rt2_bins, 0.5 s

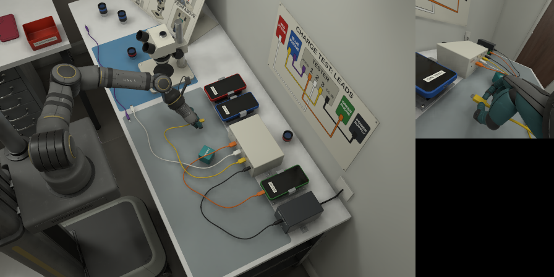R 531 86 42, 44 -3 -90, -2 -100 3, 3, tips 16 27 90, 15 48 92, 5 38 53. Base. Camera 215 -638 1300, 22 45 -87, 90 -43 0

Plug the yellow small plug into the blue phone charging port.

0 136 129 128 129 130 130 255 128 128 128 128 128 128 128 128 128 128 128 128
